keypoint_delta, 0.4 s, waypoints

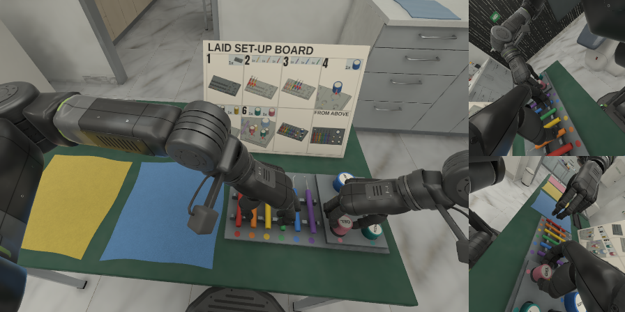R 235 455 178, 0 100 0, -96 0 26, 25, tips 15 26 124, 24 66 125, 6 65 126, -10 43 56, -22 42 51. L 58 398 169, 0 100 0, -100 1 9, 45, tips 15 -17 125, 24 -76 125, 6 -76 125, -10 -40 66, -21 -40 59. Base. Head 6 49. Camera 516, 0 78 62, 100 1 0

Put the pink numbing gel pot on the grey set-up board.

R500503499486501505515501497t501514496i499493498m500493497r500500500l501500500 L500500500496500500504500500t500501500l500500500 B500500500 E501500
